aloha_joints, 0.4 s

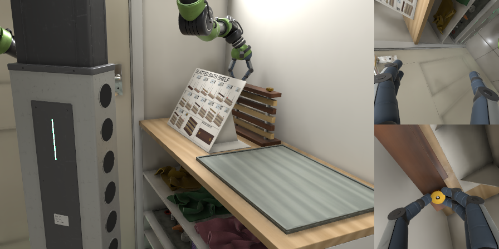R joints 7 30 63 -37 -78 -109, 658 -359 231, 0 1 -100, -25 97 1, 17, tips 0 -17 144, 12 17 146, -12 17 146. L joints -9 -48 111 0 -53 -1, 238 193 118, 75 -13 -64, -63 11 -77, 126, tips 0 75 145, 12 -74 147, -12 -74 147. Torso joints 843. Base. Camera -929 -583 475, 92 27 -28, 29 -96 2
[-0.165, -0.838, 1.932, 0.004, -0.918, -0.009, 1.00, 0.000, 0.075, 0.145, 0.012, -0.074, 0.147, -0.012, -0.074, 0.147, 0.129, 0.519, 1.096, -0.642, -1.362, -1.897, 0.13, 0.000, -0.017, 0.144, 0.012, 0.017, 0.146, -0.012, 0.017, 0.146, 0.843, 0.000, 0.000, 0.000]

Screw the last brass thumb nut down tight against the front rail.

[-0.169, -0.840, 1.933, 0.004, -0.917, -0.005, 1.00, 0.000, 0.075, 0.145, 0.012, -0.074, 0.147, -0.012, -0.074, 0.147, 0.116, 0.566, 1.021, -0.692, -1.469, -1.720, 0.16, 0.000, -0.019, 0.144, 0.012, 0.020, 0.146, -0.012, 0.020, 0.146, 0.843, 0.000, 0.000, 0.000]
